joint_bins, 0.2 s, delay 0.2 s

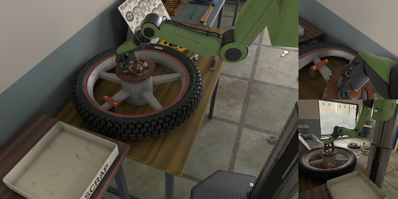R joints 13 6 95 -71 13, 561 -202 179, 1 4 -100, 98 -20 0, 29, tips 18 18 125, 15 81 126, 7 43 74, -10 40 66. Torso joints 896. Base. Camera 272 550 777, 19 -69 -70, -97 -22 -6

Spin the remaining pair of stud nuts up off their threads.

124 129 133 127 129 91 126 127 128 128 128 127 128 128 128 128 128 128 128 128 128 128
